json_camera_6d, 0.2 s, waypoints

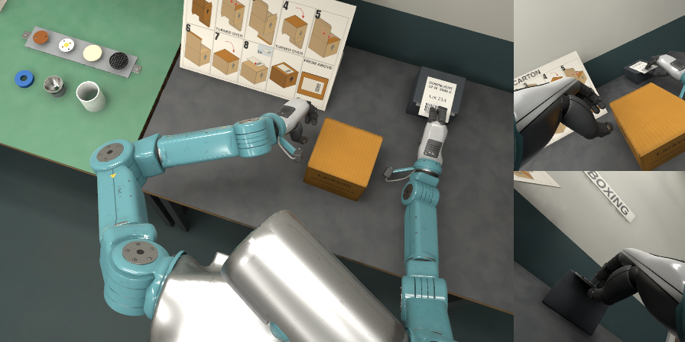R 447 -142 1316, 28 -64 71, 14 -71 -69, 8, tips 16 32 124, 21 55 126, 5 56 126. L 118 -97 1198, 40 31 86, -35 92 -17, 30, tips 15 -23 124, 21 -68 126, 4 -68 125. Base. Camera 2102, 0 -32 -95
{"right": {"position": [0.447, -0.142, 1.316], "rotation": [-0.950, -0.295, 0.104, 0.143, -0.706, -0.693], "gripper": 0.008, "thumb": [0.016, 0.032, 0.124], "index": [0.021, 0.055, 0.126], "middle": [0.005, 0.056, 0.126]}, "left": {"position": [0.118, -0.097, 1.198], "rotation": [0.848, 0.237, -0.474, -0.354, 0.919, -0.173], "gripper": 0.030, "thumb": [0.015, -0.023, 0.124], "index": [0.021, -0.068, 0.126], "middle": [0.004, -0.068, 0.125]}, "base": [0.000, 0.000, 0.000]}

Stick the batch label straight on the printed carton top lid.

{"right": {"position": [0.447, -0.141, 1.316], "rotation": [-0.950, -0.295, 0.104, 0.144, -0.707, -0.692], "gripper": 0.000, "thumb": [0.015, 0.040, 0.125], "index": [0.021, 0.052, 0.125], "middle": [0.005, 0.050, 0.126]}, "left": {"position": [0.117, -0.098, 1.198], "rotation": [0.848, 0.237, -0.474, -0.354, 0.919, -0.173], "gripper": 0.028, "thumb": [0.015, -0.026, 0.125], "index": [0.021, -0.068, 0.125], "middle": [0.004, -0.068, 0.125]}, "base": [0.000, -0.001, 0.000]}
